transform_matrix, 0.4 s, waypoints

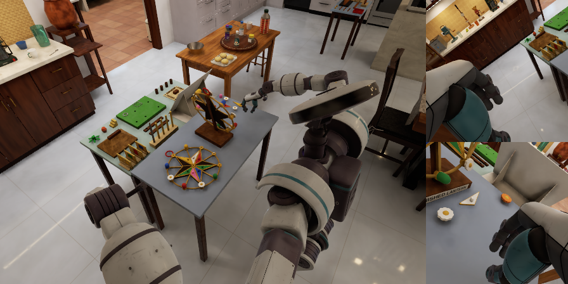R 672 -643 893, 2 2 -100, 97 25 2, 24, tips 22 36 153, 33 80 154, 9 80 155. L 464 582 1334, 4 0 -100, -100 0 -4, 50, tips 21 -23 153, 34 -93 155, 9 -93 155. Base. Camera -61 690 2085, 44 -54 -71, -79 -62 -2
right matrix: -0.249 0.968 0.021 0.672 0.969 0.248 0.018 -0.643 0.012 0.025 -1.000 0.893; gripper: 0.024; thumb: 0.022 0.036 0.153; index: 0.033 0.080 0.154; middle: 0.009 0.080 0.155
left matrix: 0.001 -0.999 0.037 0.464 -1.000 -0.001 0.004 0.582 -0.004 -0.037 -0.999 1.334; gripper: 0.050; thumb: 0.021 -0.023 0.153; index: 0.034 -0.093 0.155; middle: 0.009 -0.093 0.155
base: 0.000 0.000 0.000

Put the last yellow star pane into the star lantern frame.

right matrix: 0.211 0.977 0.034 0.784 0.977 -0.211 -0.010 -0.731 -0.002 0.036 -0.999 0.873; thumb: 0.022 0.035 0.153; middle: 0.010 0.080 0.154
left matrix: 0.001 -0.999 0.036 0.464 -1.000 -0.001 0.003 0.582 -0.003 -0.036 -0.999 1.334; gripper: 0.051; thumb: 0.021 -0.022 0.153
